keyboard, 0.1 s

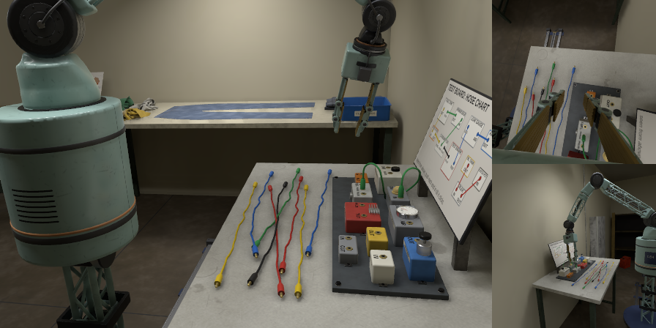R 299 308 1275, -15 95 27, 97 19 -16, 52. Base. Camera 501, -2 31 95, 100 5 0

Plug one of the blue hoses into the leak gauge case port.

> a2 f1 w11 i4 e1 l1
